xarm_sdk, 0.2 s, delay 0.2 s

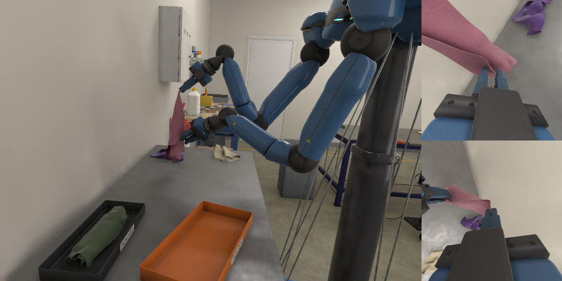R 617 -150 399, 74 1 -67, 67 -1 74, 2. L 595 -111 195, 78 -34 -53, -62 -39 -68, 20. Base. Camera 417 973 469, 6 -97 -24, -100 -8 5
right.set_servo_cartesian([617.0, -150.3, 398.7, 131.8, -0.6, 90.1])
right.set_gripper_position(16)
left.set_servo_cartesian([595.1, -111.2, 195.4, -127.7, -30.8, -91.6])
left.set_gripper_position(179)
base.move(0.0, 0.0, 0.0)

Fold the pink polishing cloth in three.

right.set_servo_cartesian([616.9, -150.2, 398.9, 131.8, -0.6, 90.2])
right.set_gripper_position(0)
left.set_servo_cartesian([595.8, -110.9, 195.4, -127.7, -30.8, -91.7])
base.move(0.0, 0.1, 0.0)
